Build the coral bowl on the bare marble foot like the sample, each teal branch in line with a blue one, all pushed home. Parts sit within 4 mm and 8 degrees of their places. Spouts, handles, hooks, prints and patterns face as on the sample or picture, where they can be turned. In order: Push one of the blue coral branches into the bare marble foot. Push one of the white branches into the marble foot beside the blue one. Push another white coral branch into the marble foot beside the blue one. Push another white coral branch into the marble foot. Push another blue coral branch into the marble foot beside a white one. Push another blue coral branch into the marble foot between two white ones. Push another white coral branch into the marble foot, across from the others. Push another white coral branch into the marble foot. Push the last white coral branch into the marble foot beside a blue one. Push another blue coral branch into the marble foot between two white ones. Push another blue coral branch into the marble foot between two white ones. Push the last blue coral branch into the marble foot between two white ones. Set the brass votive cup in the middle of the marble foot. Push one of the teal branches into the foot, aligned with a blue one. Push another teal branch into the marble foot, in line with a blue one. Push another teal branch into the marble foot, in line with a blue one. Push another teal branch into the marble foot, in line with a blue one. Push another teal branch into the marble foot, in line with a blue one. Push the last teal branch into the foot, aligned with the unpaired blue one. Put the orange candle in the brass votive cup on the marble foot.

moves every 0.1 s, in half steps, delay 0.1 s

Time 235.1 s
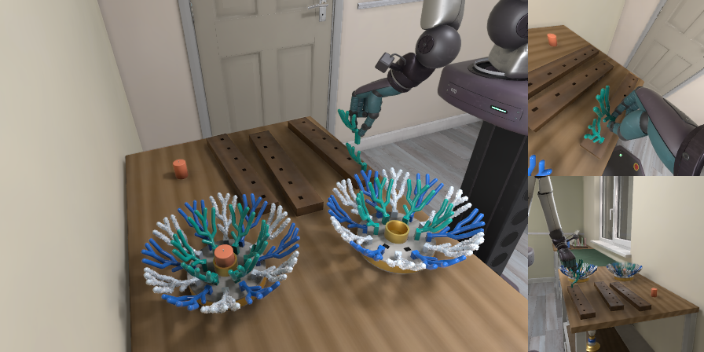C534 R550588428480597487443500582000t515537624i516558625m507544564r490541557l479541552e594458449

R516448369498424504500
R514468366496416504500t502514495r500502499
R516484358496412504500e502500496
R516492354494410502500e472510501
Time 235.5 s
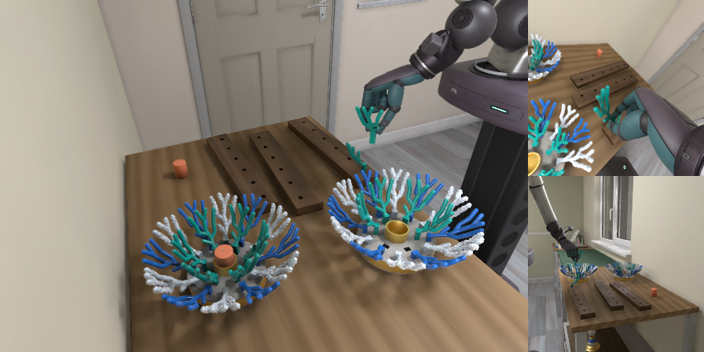C534 R553580407486597479415499553000t515537624i516558625m507545562r490542556l478542551e603455446

R516502350494410502500e442522502
R516510350494412502500e418532498
R514530362494424502500
R513550380494436502500
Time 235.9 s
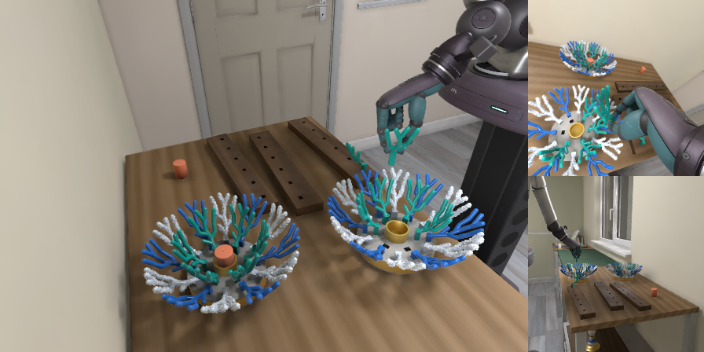C534 R556580384496596472400499508000t515537624i516558625m507545562r490543556l478542551e592459445

R509578404494454500500
R508598424496468500500
R506606444496480500500e359624456
R507602458498486500500e383618457
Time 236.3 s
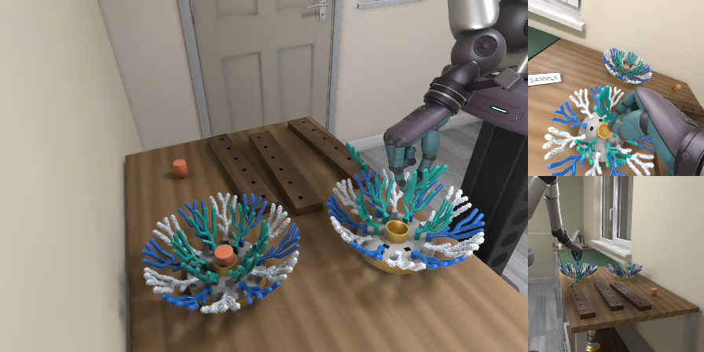C534 R557592368504596471402498482000t515537624i516558625m507545562r490543556l478542551e570474440

R505580470e415598466
R505558480498494500500e445572474
R504534490e472542485
Re488522490
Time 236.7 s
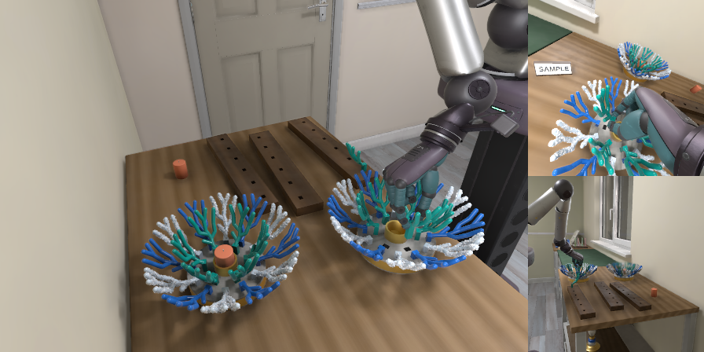C534 R558605363505595470403498477000t515537624i516558625m507545562r490543556l478542551e559487435

R502506500
hold
hold
hold
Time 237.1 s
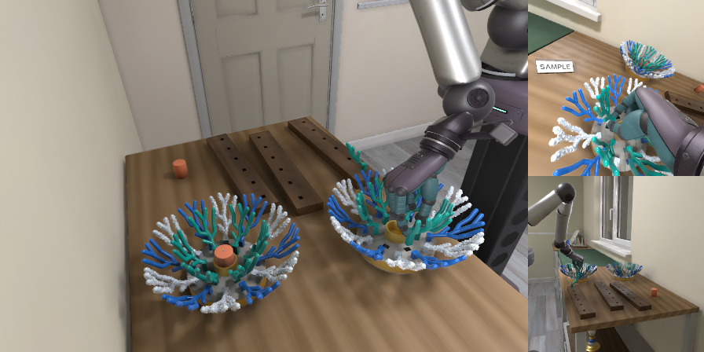C534 R558606362505595470403498477000t515537624i516558625m507545562r490543556l478542551e558488434

R502502502502498502500
R502506500
R502510500502496502500
R502512500
R500512502
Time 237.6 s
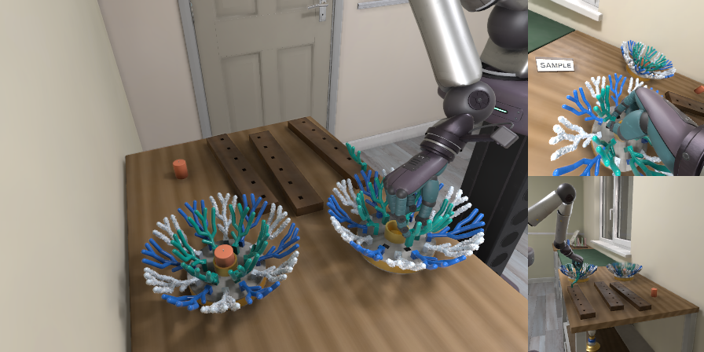C534 R558607362505596471403498475000t515537624i516558625m507545562r490543556l478542551e557489433

R500512502
R500512502
R502510502
hold
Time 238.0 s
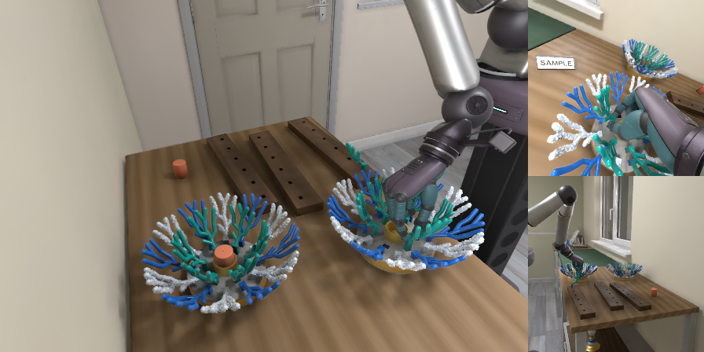C534 R558609362505596471403498475000t515537624i516558625m507545562r490543556l478542551e556491433

hold
hold
R502506502t502516494i503483493
R502512504t503523491i504477490m500500501
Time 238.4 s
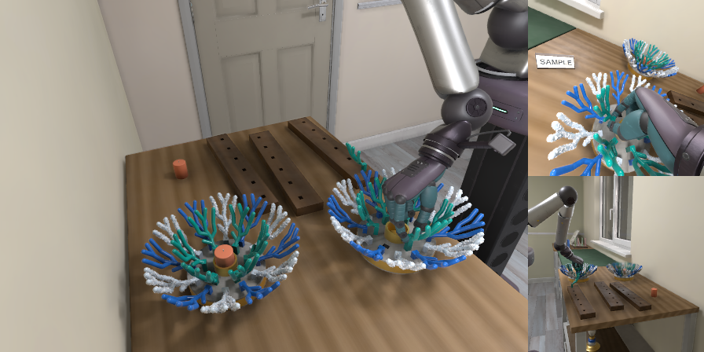C534 R558610362505596471403498475000t515537624i516558625m507545562r490543556l478542551e556492433

R502520504t503524490i504476489
R502528504i504476489
R502532502
R502536500e478544493
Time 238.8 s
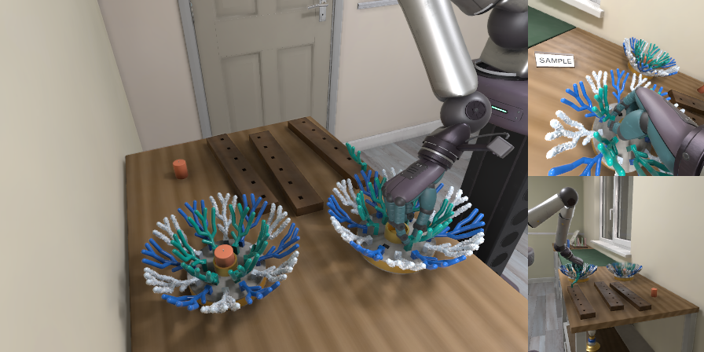C534 R558612363505595471403497475000t516538624i518558625m507545563r490543556l478542551e554494432

R502536498
R502532500
hold
R502526500
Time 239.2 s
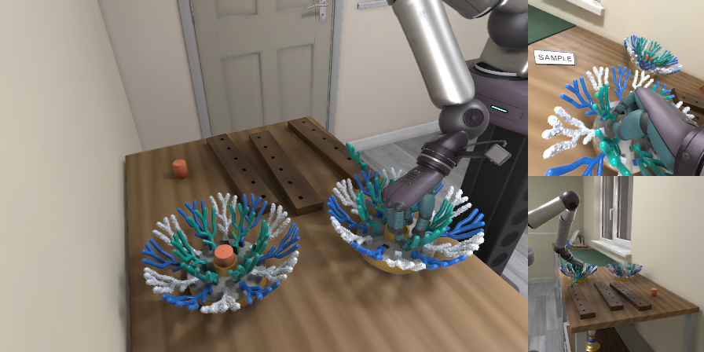C534 R558614362504595470403497475000t517538624i517557625m507545563r490543556l478542551e552498432

hold
hold
hold
R502510502
R502498504t501518493i502482493
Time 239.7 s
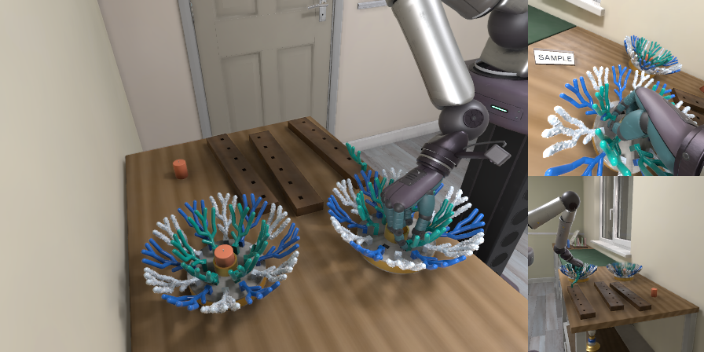C534 R558614362504595470403497475000t517538624i517557625m507545563r490543556l478542551e552498432

R502496504t500506498i500494498
Rt500499500i500501500
Rt501497500i501503500
hold
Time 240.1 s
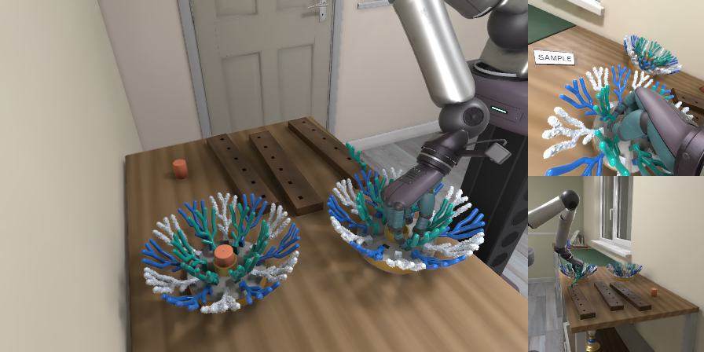C534 R558614363505596471403497475002t516536624i517560625m507545563r490543556l478542551e553496432

hold
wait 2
R502492502
R502482504t499496500i499503500m500499502r500499501l500499501
R500462512500504500500t499495500i499504500m500499505r500499502l500500503
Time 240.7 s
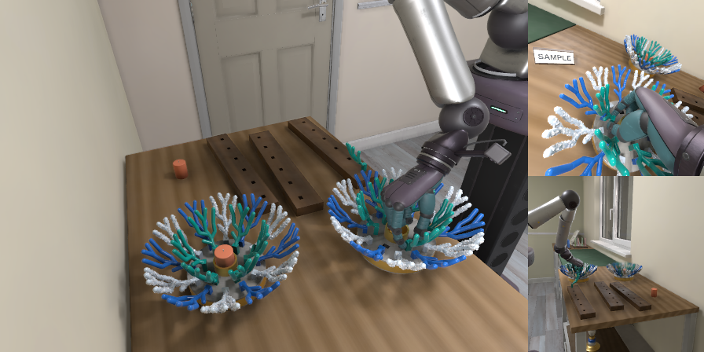C534 R558614363505596471403498475004t517534624i517561625m507545563r490543556l478542551e554495432

R501444522500510500500t499495500m500498507r500498506l500499503
R501422544500520500500t499497500i499502500m500499506r500499504l501498506
R504406564502530500500m500501504r500497504e579396544
R504398586502544500500m500500502r500498503l500500503e601382549
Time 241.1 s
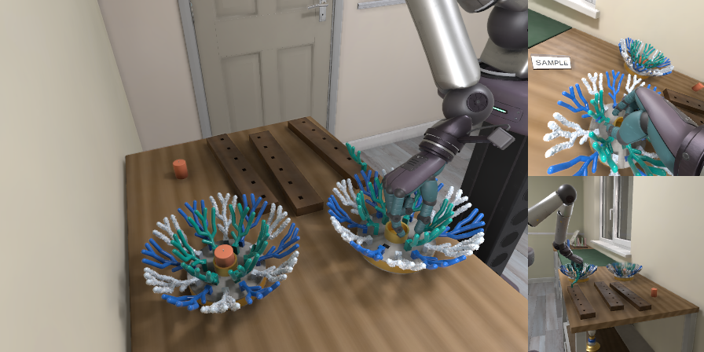C534 R558605367503596471402498481010t516529624i516565625m507543571r490541561l479540556e561484437

R505400602504554500500m499500502r500499503l500500502e619382549
R505414612504564498500m499500502e621396537
R505434616504572498500m500500502e611416525
R505458616504582498500r500501501l500500501e584442512
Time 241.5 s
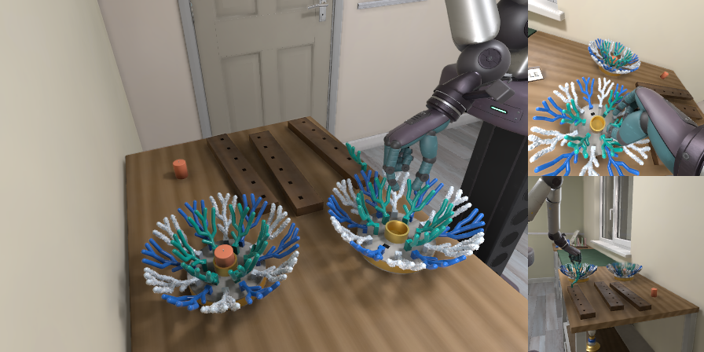C534 R558590382495596472401498510011t516529624i515565625m506544573r490539564l478539559e579466443

R505478618504588498500m500500501r500501501e556464502
R505490622504592496500r500501501e536480503
R505496626504592496500r500500501e522488507
R503506626504588496500
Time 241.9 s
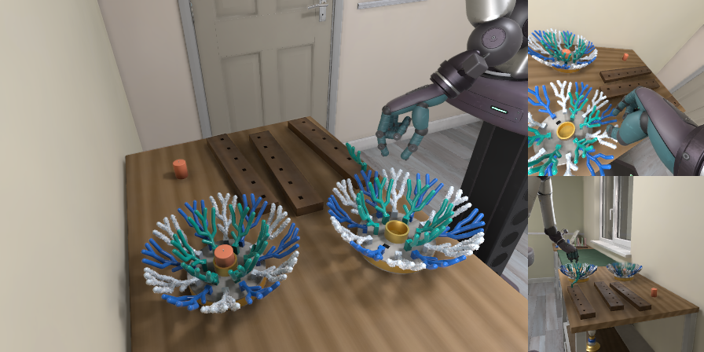C534 R558586400485597478416499554011t516529624i515565625m506543574r490540565l478539559e587462444

R503516624504584496500
R503536614504572496500
R503556600502560496500
R502572582502542496500
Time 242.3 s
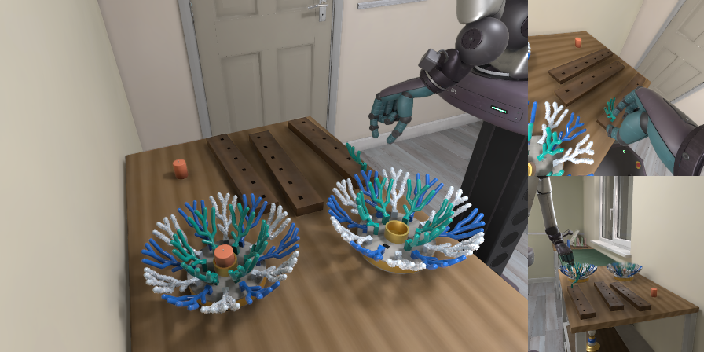C534 R558589419480597487446500584011t516529624i515565625m506543574r490540566l478539560e584464446

R502576564502530498500
R501566544
R503552530500510500500
R502532516
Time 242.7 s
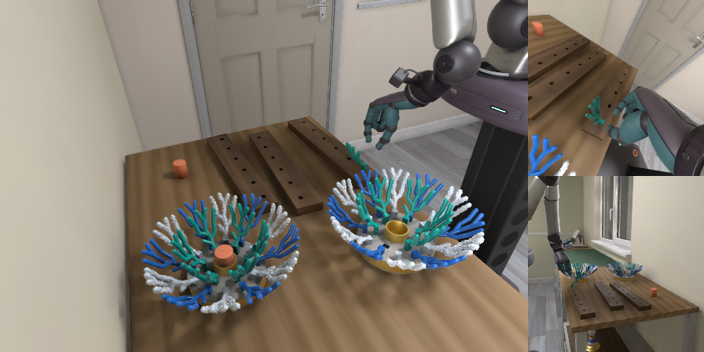C534 R558600429480598491460500592011t516529624i515565625m506543574r490540566l478539560e571473446

hold
hold
hold
hold
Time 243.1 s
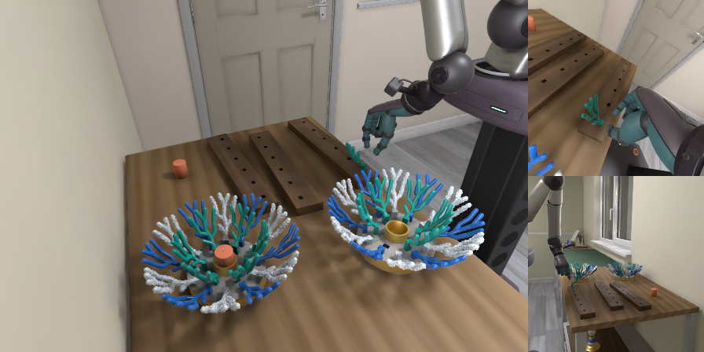C534 R558603430479597491462500592011t516529624i515565625m506543574r490540566l478539560e569475446

hold
R498506500
R494512498
R488526496
R484538494e458544495
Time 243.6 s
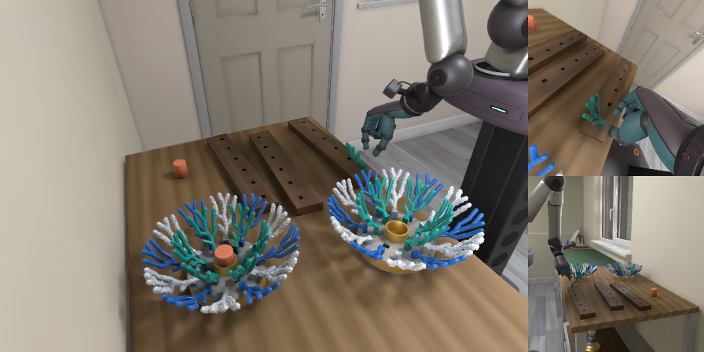C534 R557605430479597491462500592011t516529624i515565625m506543574r490540566l478539560e567477446

R484544494e452552493
R486546494t499503500i500496500e454552493
R492538498
R498528500
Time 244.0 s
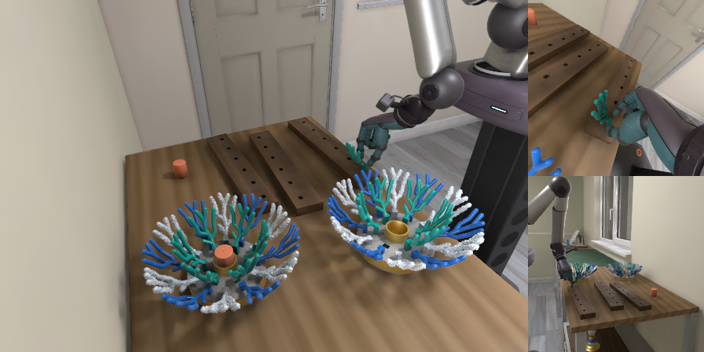C534 R555612429480598491462500592008t515531624i516563625m506543574r490540566l478539560e560485445

Rt500503500i500496500
R502508502i500496500
Rt500503500i500496500
Rt500503500i501496500
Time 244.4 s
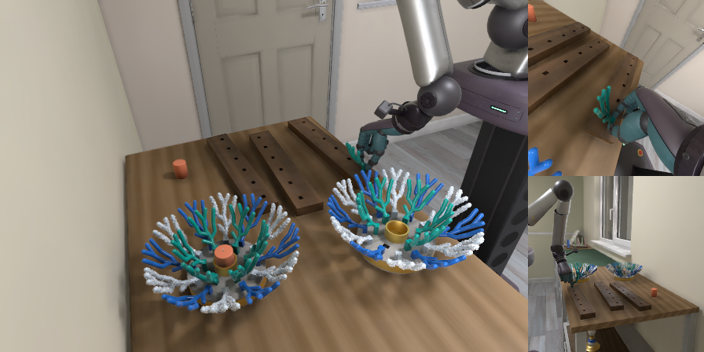C534 R555614429479597491462500592003t515533624i516559625m506544574r490540566l478539560e559487444

Ri501496500
Ri500497499
Rt501507498i501492497m500500498r500501498l501500498
Rt501513496i502487495m500500497r500500497
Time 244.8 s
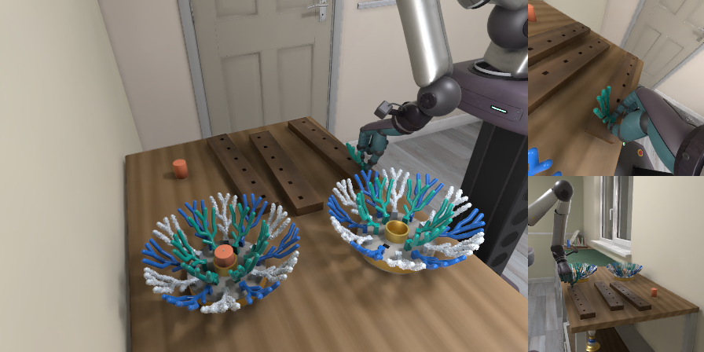C534 R555614429479597491462500592001t515534624i516557625m506544574r490540565l478539559e559487444

R502500500l501500497
Rt501514495i502487495m500500497r500500497
R502500498m500500497r500500497l500500498
Rm500500497l500500498
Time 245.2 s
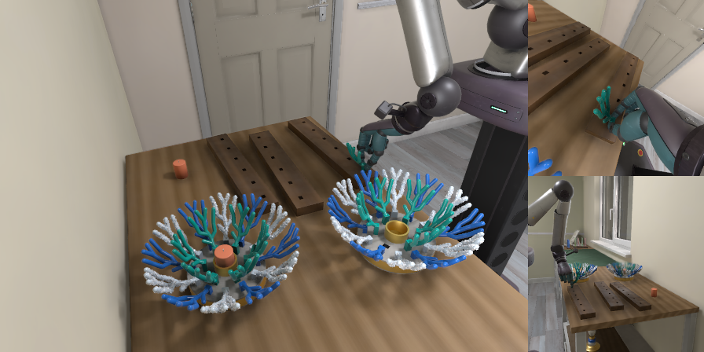C534 R555614429479597491462500592000t515535624i516556625m506544570r491540562l479540556e558487444

Rm500500497r500500497l500500498
hold
Rm500500497r499501497l500501498
hold
R502496502t502513496m500500497l500501498
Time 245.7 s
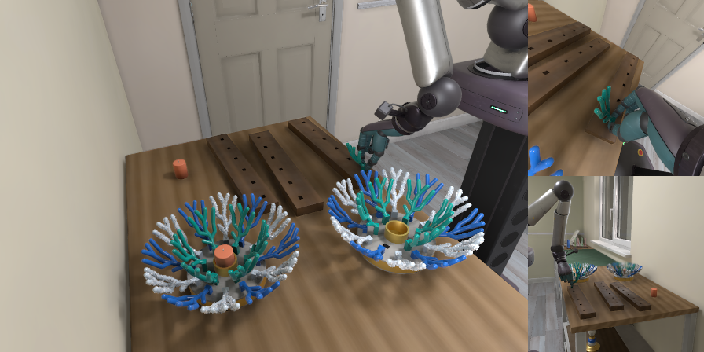C534 R555614429479597491462500592000t515535624i516556625m506544566r490540558l479540553e558487444

R502490502
R502478502m500501498r500501499l500501498
R502464502
R502448498
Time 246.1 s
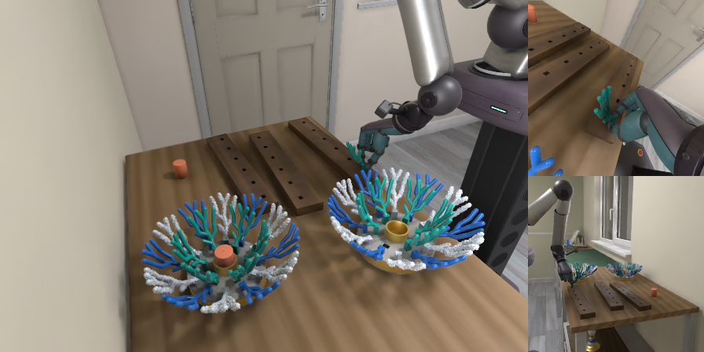C534 R555612429479597491462500592000t515535624i516556625m506545564r490541557l478541551e561484444

R500432490500498500500m500500499r500501499
R497416472500496500500
R497402452500494502500e590418504
R496394428500490502500e594422497
